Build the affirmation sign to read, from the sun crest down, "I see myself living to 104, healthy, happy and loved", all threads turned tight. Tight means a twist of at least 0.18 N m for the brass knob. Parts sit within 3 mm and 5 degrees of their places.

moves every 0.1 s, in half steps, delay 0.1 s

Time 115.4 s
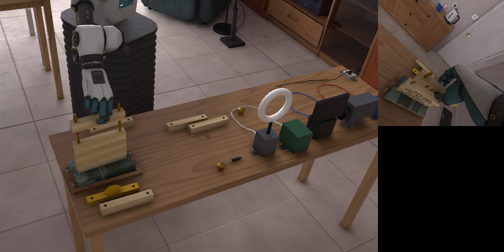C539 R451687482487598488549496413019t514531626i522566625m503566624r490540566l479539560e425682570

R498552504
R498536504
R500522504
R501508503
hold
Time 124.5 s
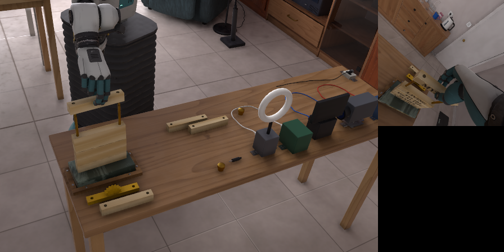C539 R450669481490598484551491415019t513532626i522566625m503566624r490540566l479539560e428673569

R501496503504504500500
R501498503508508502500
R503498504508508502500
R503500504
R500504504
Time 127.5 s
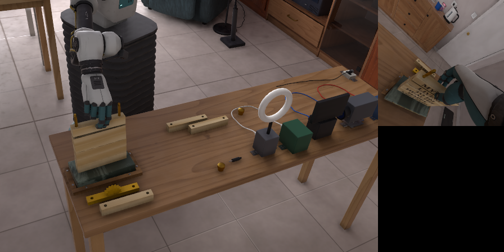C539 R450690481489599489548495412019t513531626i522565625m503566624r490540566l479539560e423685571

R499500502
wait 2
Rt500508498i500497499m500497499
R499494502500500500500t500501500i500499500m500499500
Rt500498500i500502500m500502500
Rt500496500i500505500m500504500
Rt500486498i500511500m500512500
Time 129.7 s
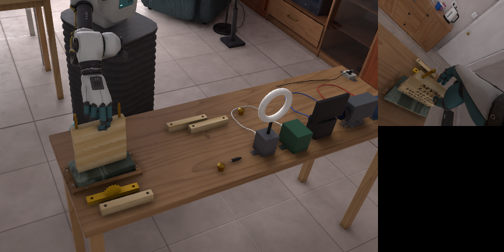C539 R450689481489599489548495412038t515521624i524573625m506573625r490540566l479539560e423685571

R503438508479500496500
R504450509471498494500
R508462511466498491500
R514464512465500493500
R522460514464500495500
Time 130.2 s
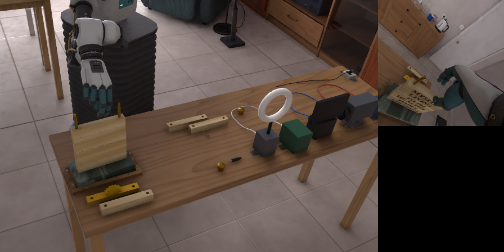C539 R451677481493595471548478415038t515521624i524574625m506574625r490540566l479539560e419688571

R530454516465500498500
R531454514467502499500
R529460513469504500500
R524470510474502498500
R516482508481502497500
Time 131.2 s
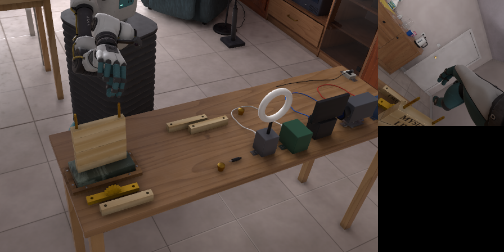C539 R460665484495578437544445429038t515521624i524574625m506574625r490540566l479539560e422698576

hold
B504500499
B510501496
R504498502 B518501494
B525502492
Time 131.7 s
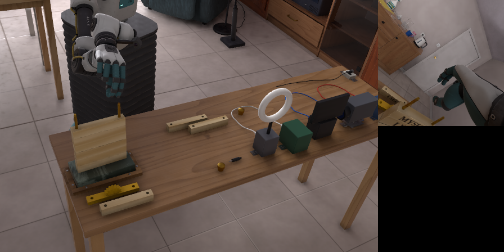C539 R460665482495578437543445428038t515521624i524574625m506574625r490540566l479539560e424698574

B531502490
B536502488
B540502486
B543502485
B544502485
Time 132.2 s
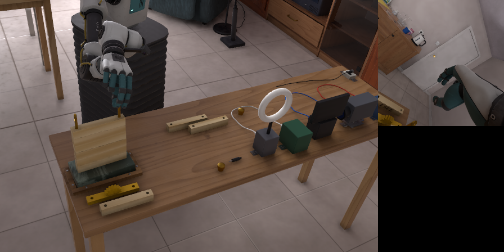C539 R466665470492578438541445427038t515521624i524574625m506574625r490540566l479539560e432698565

B545503485
B543503486
B541502486
B538502487
B534502489
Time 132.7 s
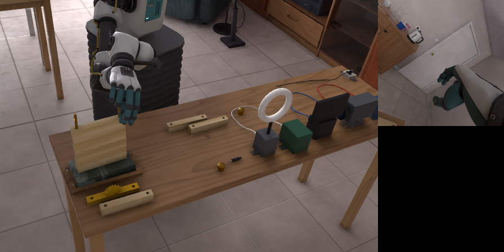C539 R474665452488578438536445424038t515521624i524574625m506574625r490540566l479539560e446698548

B528502491
B522501492
B514501495
B507500498
hold
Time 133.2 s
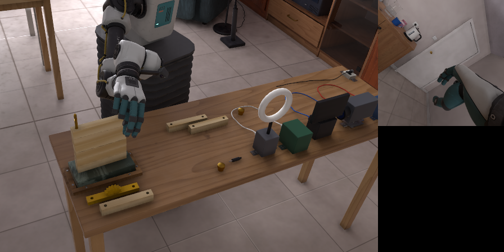C539 R477665444487578439534446423038t515521624i524574625m506574625r490540566l479539560e450698541

hold
hold
hold
hold
hold
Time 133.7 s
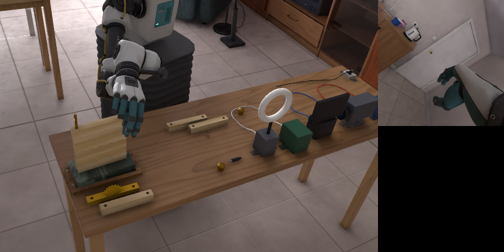C539 R476665444487578439534445423038t515521624i524574625m506574625r490540566l479539560e451698541

hold
R500498504
R500510504504500502500
R498526504509500505500
R496550503517500506500
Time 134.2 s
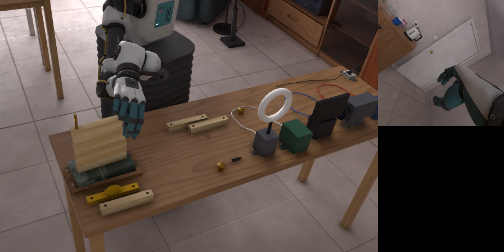C539 R476667444486579440534447423038t515521624i524574625m506574625r490540566l479539560e451698541

R495572504524500510500
R494588503528500512500
R494598503528498515500
R495600502529496513500
R495600502531496514500
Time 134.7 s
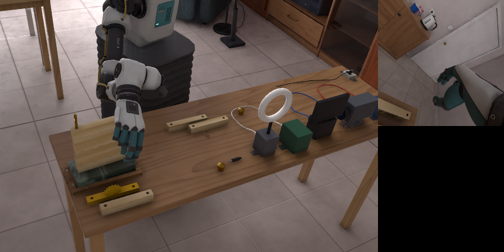C539 R475691445477589460540471413038t515521624i524574625m506574625r490540566l479539560e450702543

R495600502533498515500
R498600504532498517500
R501594503528496515500
R500586504525498513500
R498564504518498509500
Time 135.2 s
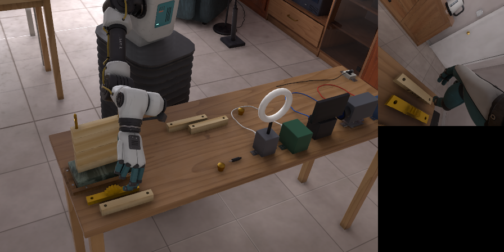C539 R474714445467593481544497410038t515521624i524574625m506574625r490540566l479539560e454702544

R498540504511500506500
R499516502
hold
R501496503
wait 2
R498510504
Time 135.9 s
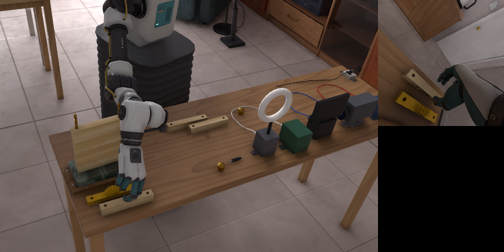C539 R473722445464593488544505410038t515521624i524574625m506574625r490540566l479539560e457702544

R497526505
R499542506
R500548504
R501542503
R499530502
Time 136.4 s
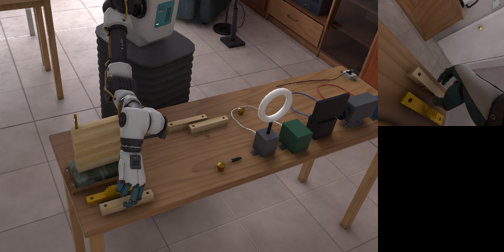C539 R473730446464593488544505410038t515521624i524574625m506574625r490540566l479539560e456705546

R499514502
hold
hold
hold
Rt500508501i498497501m498496501
Rt500509500i499496500m498494499
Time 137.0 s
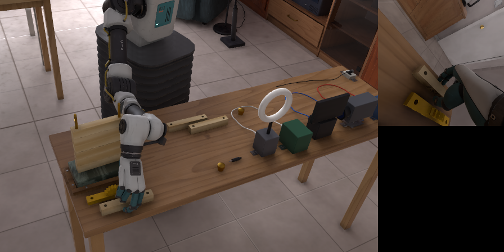C539 R473735446464593488544505410038t515521624i524574625m506574625r490540566l479539560e456706547

Rt501510500i499495500m498493498
Rt502512499i500494500m499493498
Rt502512498i500495499m499494498
Rt501514497i499494499m500494499
Rt500514496i499493498m500494498
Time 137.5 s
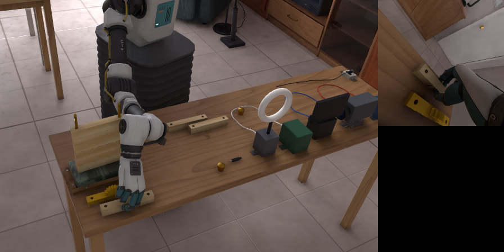C539 R473735446464593488544505410020t516532625i523568625m503567624r490540566l479539560e456706547

Rt500514496
Rt499514496
Rt498514496
hold
hold
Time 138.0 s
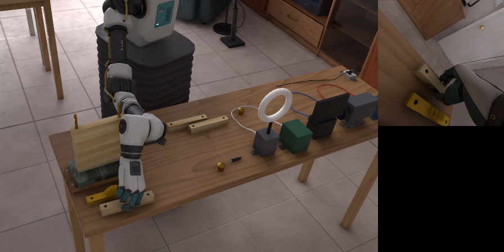C539 R473735446464593488544505410019t515533625i522568625m503567625r490540566l479539560e456706547

R500480504
R500460504
R501428503496500498500
R502406505491502495500
R505388512482506491500
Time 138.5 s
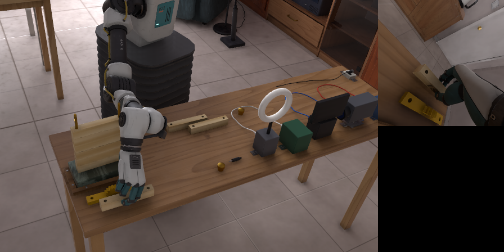C539 R473726446465593486544503410019t514533625i522568625m503567625r490540566l479539560e456705546

R507384517474508489500
R505386521469506486500
R501388523465504484500
R493390530465500484500
R488392537465496484500
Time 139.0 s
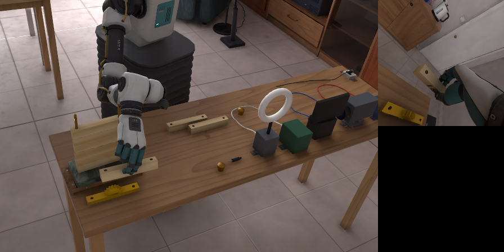C539 R474696450476589462538473412019t514533625i522568625m503567625r490540566l479539560e447706546

R483398541469492486500
R485404542472490488500
R489426535480492490500
R494450524488494494500
R497474514
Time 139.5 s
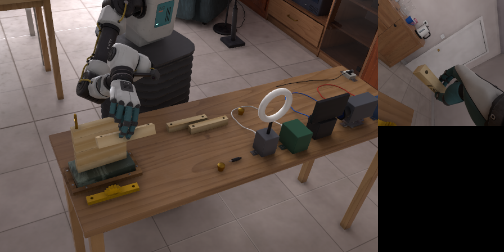C539 R471676457487582444540452422019t514533625i522567625m503567625r490540566l479539560e433704546

R501488507498500499500
hold
hold
hold
R498490504
R498474504498500499500e496480503
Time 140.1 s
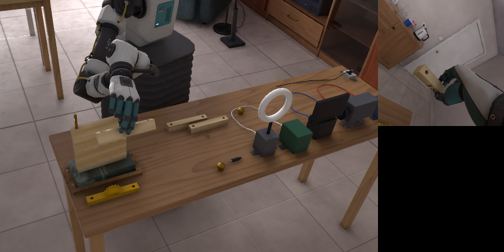C539 R471675458487581442540451422019t514533625i522567625m503567625r490540566l479539560e430704546

R498456504e502464505
R499440506e508450506
R499438506e515448506
R501442503e515448506
R502450501e510452507
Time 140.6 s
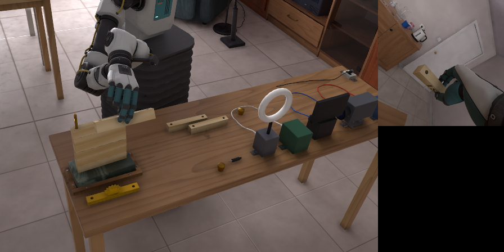C539 R471664458488580442540450423019t514533625i522567625m503567625r490540566l479539560e432695547

R504456502e507456508
R502458501e504456509
R501460503e503456511
R501472503e498462512
R503486504e498478508
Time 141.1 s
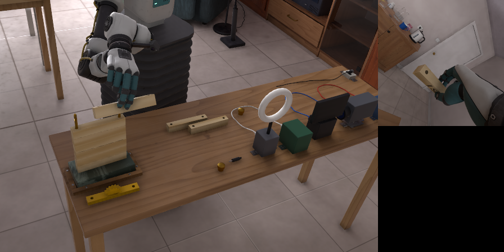C539 R471653458488581442539450423019t514533625i522567625m503567625r490540566l479539560e435683549

hold
R502500501
R502494501500500500500
hold
hold
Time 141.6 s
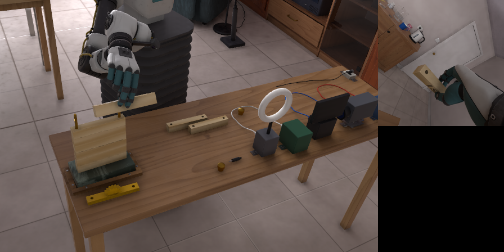C539 R471652457488581442540451422019t514533625i522567625m503567625r490540566l479539560e436681550

R492494512504500502500
R483494520509498505500
R468494535518498509500
R457492548523498512500
R446494557528496515500
